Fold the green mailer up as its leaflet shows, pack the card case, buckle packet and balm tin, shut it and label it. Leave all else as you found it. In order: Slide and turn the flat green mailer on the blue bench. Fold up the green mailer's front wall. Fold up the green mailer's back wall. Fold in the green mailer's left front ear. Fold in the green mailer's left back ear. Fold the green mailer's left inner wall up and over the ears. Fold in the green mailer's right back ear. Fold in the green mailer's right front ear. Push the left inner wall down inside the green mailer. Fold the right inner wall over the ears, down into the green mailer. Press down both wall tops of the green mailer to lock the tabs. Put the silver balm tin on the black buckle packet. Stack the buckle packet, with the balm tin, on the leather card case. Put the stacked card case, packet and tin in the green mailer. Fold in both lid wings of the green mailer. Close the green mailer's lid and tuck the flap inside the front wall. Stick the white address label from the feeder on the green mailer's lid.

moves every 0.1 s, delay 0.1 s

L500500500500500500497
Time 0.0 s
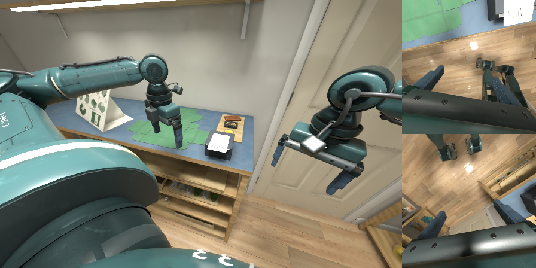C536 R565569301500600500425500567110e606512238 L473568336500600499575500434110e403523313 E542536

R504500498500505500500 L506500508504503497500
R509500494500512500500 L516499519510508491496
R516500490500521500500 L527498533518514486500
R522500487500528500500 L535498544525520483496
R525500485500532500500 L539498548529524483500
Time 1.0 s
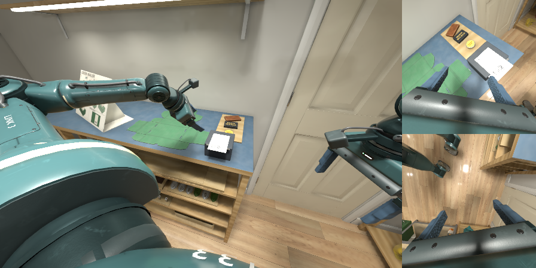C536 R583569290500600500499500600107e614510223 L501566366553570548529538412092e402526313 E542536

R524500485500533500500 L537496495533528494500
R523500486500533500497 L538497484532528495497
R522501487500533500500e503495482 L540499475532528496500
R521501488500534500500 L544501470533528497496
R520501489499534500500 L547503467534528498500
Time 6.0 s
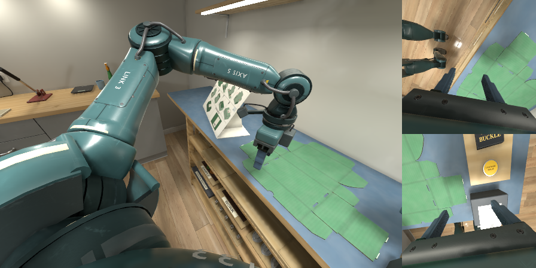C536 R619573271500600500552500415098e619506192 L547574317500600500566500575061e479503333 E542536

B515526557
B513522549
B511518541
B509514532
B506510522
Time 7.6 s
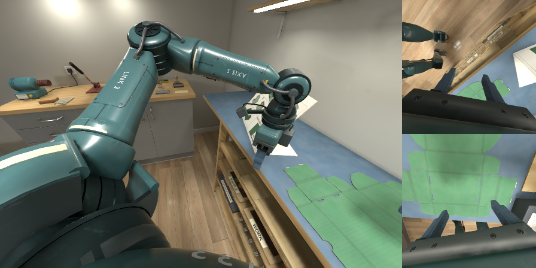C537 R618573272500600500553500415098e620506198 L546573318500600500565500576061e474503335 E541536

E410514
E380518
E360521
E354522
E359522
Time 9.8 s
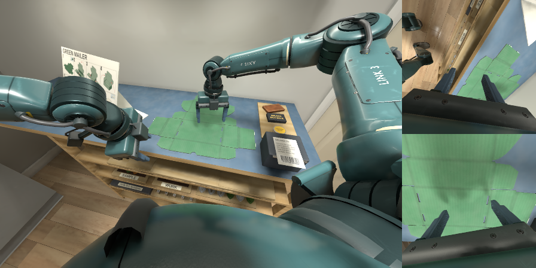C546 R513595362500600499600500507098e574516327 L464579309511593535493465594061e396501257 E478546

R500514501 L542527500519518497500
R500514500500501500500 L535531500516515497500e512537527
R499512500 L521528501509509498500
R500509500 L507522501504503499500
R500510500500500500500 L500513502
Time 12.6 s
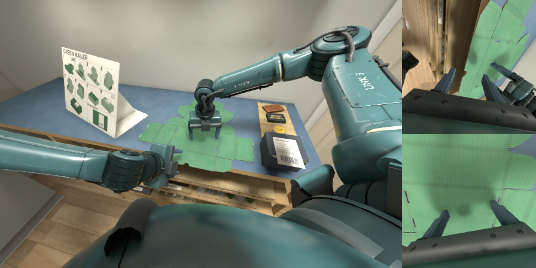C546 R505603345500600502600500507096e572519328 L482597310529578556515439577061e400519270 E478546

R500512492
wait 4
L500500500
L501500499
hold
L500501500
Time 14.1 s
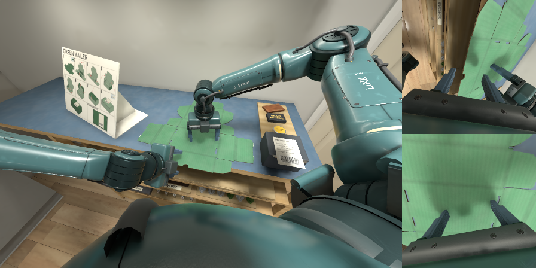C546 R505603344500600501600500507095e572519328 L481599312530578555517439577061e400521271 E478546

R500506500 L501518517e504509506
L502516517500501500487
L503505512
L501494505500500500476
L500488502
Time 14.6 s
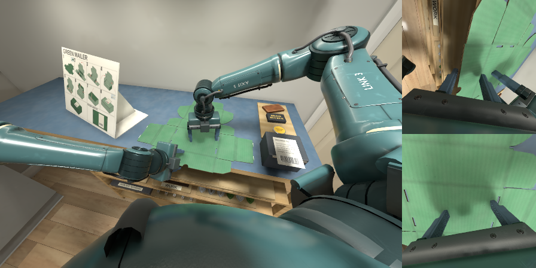C546 R505604344500600500600500507095e572519328 L482605319531578555519439577046e402525273 E478546

L500487503501500500482
L501488504
L502489504501500500484
L502490504
R502505499 L503491506500500499483
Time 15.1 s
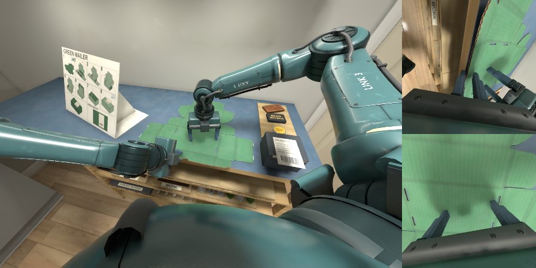C546 R505604344500600501600500506095e572519329 L482600319530578555519439577013e403520272 E478546

R507497500 L503491506
R514487501499500500497 L502493505500500500500
R521475507499500503500
R526469513499499506490 L501500500498500501500
R529471521498499509500 L501500501494499502500e512484503
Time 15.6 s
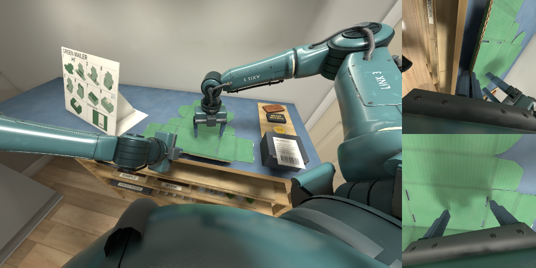C546 R512597346497600500600503507088e579517326 L482596321531577556518438576003e403517272 E478546

R530475527497499512489 L502499503488498503500
R530479529496498514500e533507483 L503498505483496504500e521479506
R527480528496498515493 L504498506479494505500e520490509
R519488524495497521500 L504499505476492505500e520499511
R511496519493497527493 L504499505476491504500
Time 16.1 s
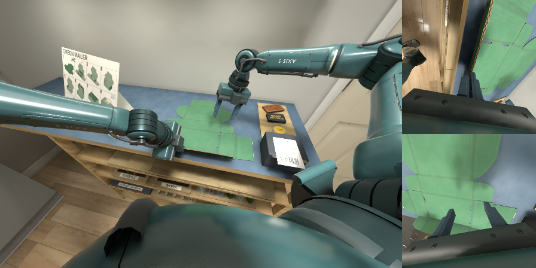C546 R526584360473596493596528509067e597520317 L484595323524591535516461591003e411510274 E478546

R508501518492497531500 L505500505475491503500
R507501518493496532494 L504500504476491502500
R507501518493496533500 L498491502483494493500
R507500517492496533493 L491481500492497482500
R505499516492496532500 L484475500497498476500
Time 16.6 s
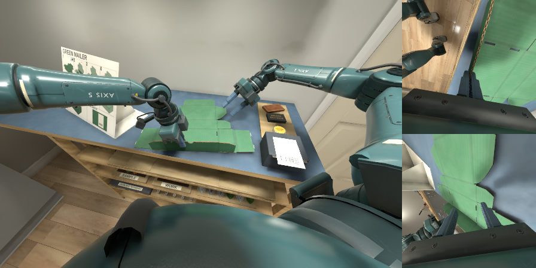C546 R531584369427564477565576506049e603533314 L485591325525597503504495600003e417515279 E478546

R504499516493497532500 L483476500498498476500
R505501514495498526500 L486482501498499481500
R504501509497499518500 L491488500498499487500
R502500504498499509500 L495494499498499493500
R500500501499500503497 L498499499
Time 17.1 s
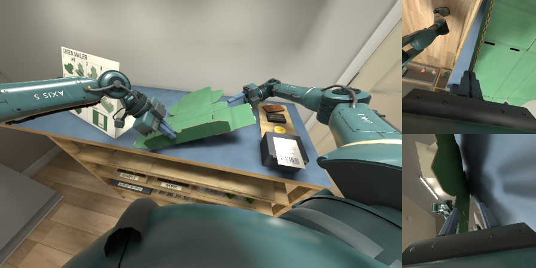C546 R534584375408524469525597500046e592547321 L479581325554584503501496600003e399524270 E478546

hold
L500501500499500499500
hold
hold
hold
R498493501500500496500
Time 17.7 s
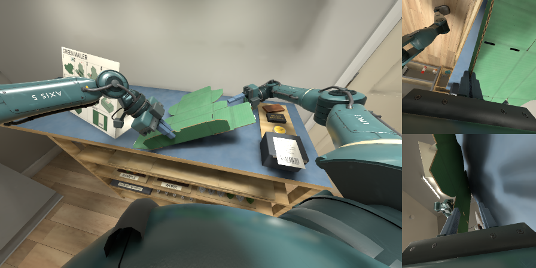C546 R534584376408523469524597499043e591548322 L478581325555584502502496600003e398525270 E478546

R494484500499501493497
R490477499499502490500
R486478498498502490497e509477497
R479487495499501492500
R472501492499500496493
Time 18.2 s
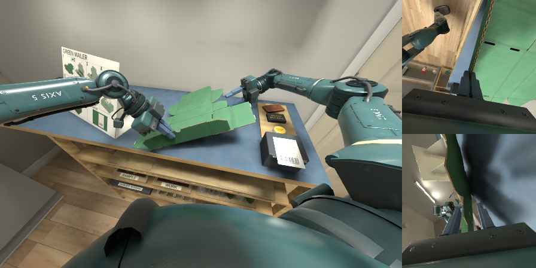C546 R530576375411534471536593497037e595540320 L478581325555584502502496600003e398525270 E478546

R470509490
R470512490500500500489
R475510492
R479508494500500500492
R486506496
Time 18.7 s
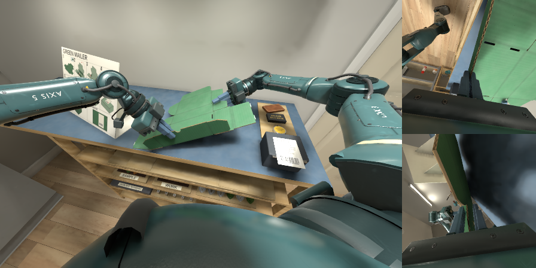C546 R515579371412537470539592497019e594540321 L478581325555584502502496600003e398525270 E478546

R491505497500501500486
R495502498
R498501499500500500500
hold
hold
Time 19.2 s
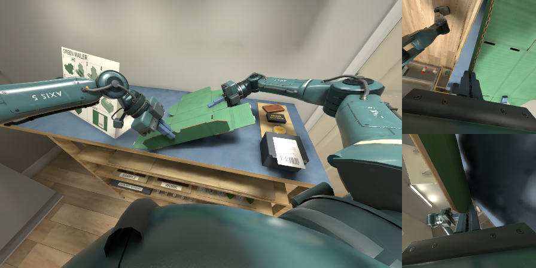C546 R511581369412537471539592496003e593541321 L478581325555584502502496600003e398525270 E478546

hold
R500500500501499500500
R499499500507496500500 L502501500499498499500
R498498500514493501500 L504502500500498500500
R497496501521489502500 L506503500500497501500
R497496501527486503500 L508503500500496502500
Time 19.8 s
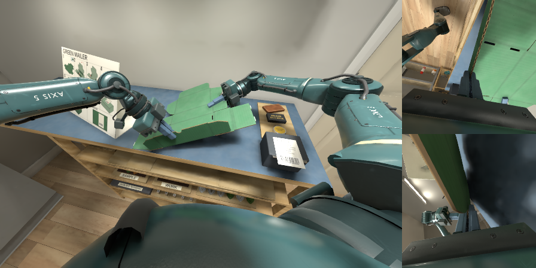C546 R510580369413539470538592511003e592541322 L479581325553585503500496600003e399524270 E478546

R499502501530484506500e496499502 L512506501499494505500
R502509501530484510500 L517510501499493508500
R504514502530484513500 L519511502500493510500e528481514
R504515501530484513500 L519511502500493510500
R503515499530486513500 L517511502499493509500
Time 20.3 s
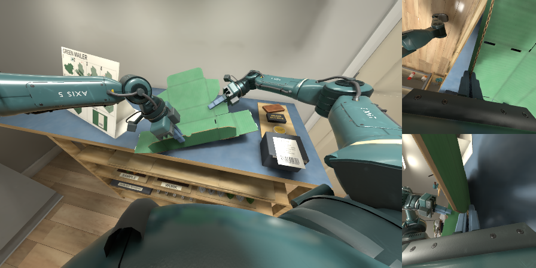C546 R511583370416542467513576564003e590542323 L486586325539592507490497599002e407518275 E478546

R503515498530488514500 L516511503499494509500
R504515497530490515500 L515511503499494509500
R504515497530490515500e508512492 L515510503499495509500
R503513495529493514500e511508492 L512509502500496507500
R503511493528495512500 L508507502500498505500
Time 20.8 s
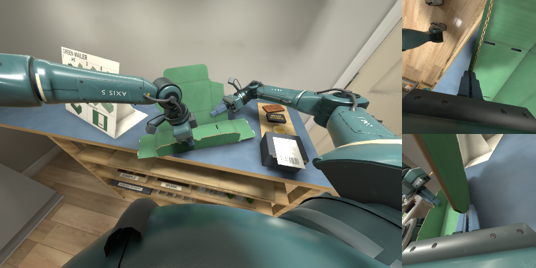C546 R514591369412537470482532593003e592550321 L493592326521597508478497598002e424513281 E478546

R502508493523497509500 L506505502500499503500
R501506495515498506500 L505503501500500502510
R499504497508499503500 L503503502500500501506
L500502505501500500512
L498501507503501500500
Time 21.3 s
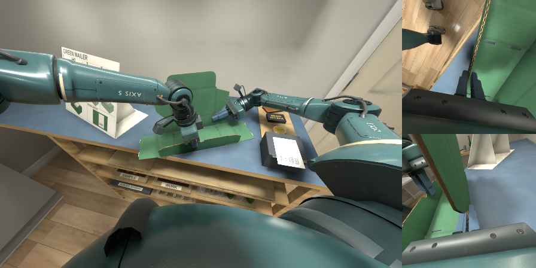C546 R515594367409534477476502597003e598552317 L495594327515599508476496597007e430512283 E478546

L497501509504501501522
L497500512504500501500
L496500515505500501515
L495503519506500501500
L495506522506500501505
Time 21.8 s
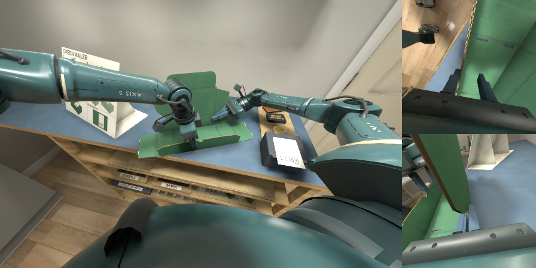C546 R515593367409534478477502597003e598552316 L494594333514598515477489597042e431512283 E478546

L495509521505500501500
L495511518
L497510511502500501500
hold
hold
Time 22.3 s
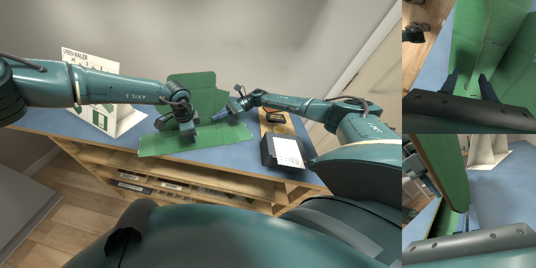C546 R515594368409534479478501597003e598552316 L492597340513597520477483596046e432515285 E478546

hold
hold
L499503500501500500497
L501496491500500500497
L503488481500500500490
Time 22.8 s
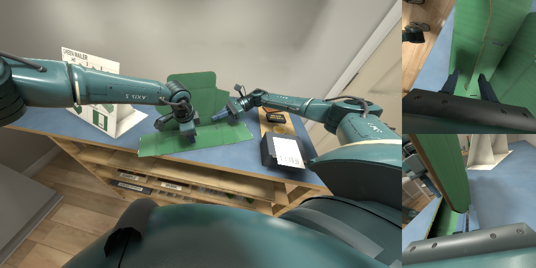C546 R515593368409534479478501597003e598552316 L492597340513597520477483596043e432515284 E478546

L503482470499500500500
L498478465
R500502499 L483477466502500503500e484466481
L467481471504499507500e482463476
L453491473505498511500
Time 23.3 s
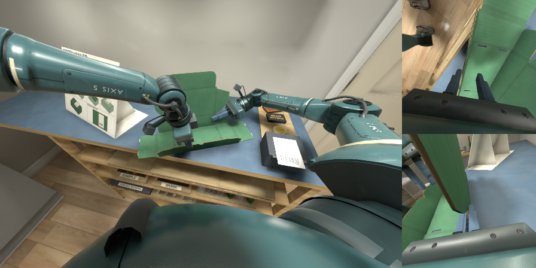C546 R514593367409534477477502597003e598552316 L489587324510597522477481595034e427503278 E478546

L448500475506498512500
L457503481505498510500
L470503487503498507500
L485502494501499504500
hold
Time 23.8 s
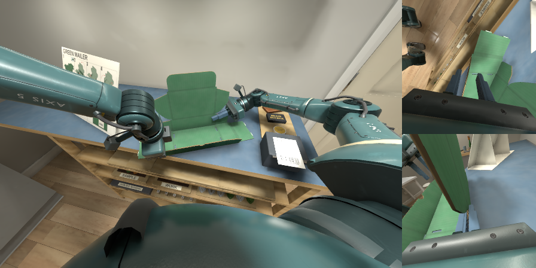C546 R514593367409534477476502597003e598552316 L468586314494595530477469592034e420490268 E478546

L499500500
hold
L499502500500500501493
L496508503502500501500
L493515505504501501482
L493520506505501501500e506505507
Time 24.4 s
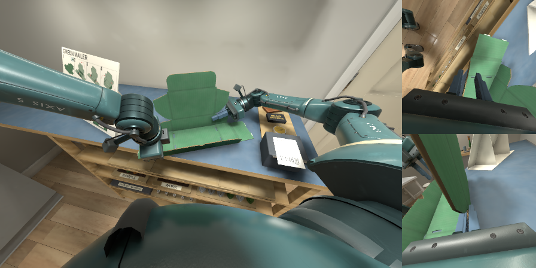C546 R514593367409534477477502597003e598552316 L466589315492594532478467592023e420490268 E478546

L495520507504501501491e507506508
L497515506
L498509504500500500491
hold
hold
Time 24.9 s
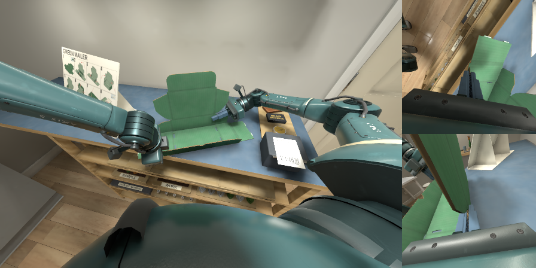C546 R514594367409534477477502597003e598552316 L464596317491593536479463591003e421494271 E478546

hold
L501500501500501501500
L501499504500509504500
L501497508499519508500
L502496512497530512500
L503495515497538516500
